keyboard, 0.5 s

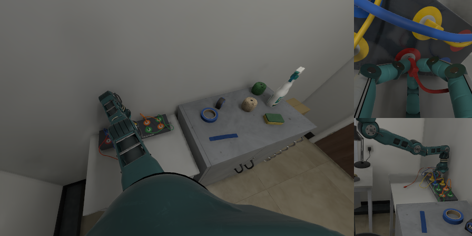R -363 669 446, -38 92 -9, -89 -39 -24, 10, tips 0 -13 152, 12 7 151, -11 6 151. Base. Camera 740, 0 79 61, 100 0 0

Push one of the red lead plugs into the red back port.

> r3 w1 e3 l2 z2
